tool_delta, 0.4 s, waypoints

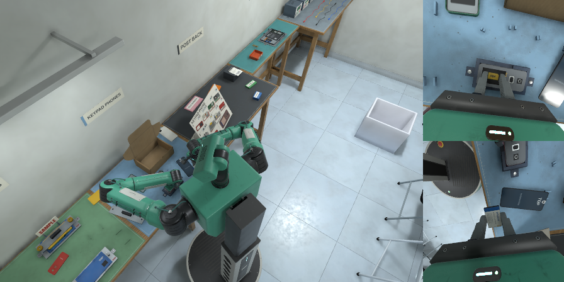R -126 1503 959, 1 100 1, -81 0 59, 34. L -297 1592 858, -28 94 20, 58 -1 82, 27. Base. Camera 1622, -2 79 61, 100 2 0

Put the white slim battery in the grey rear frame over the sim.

R522509506500500500498 L511490479501500498536 B500500500
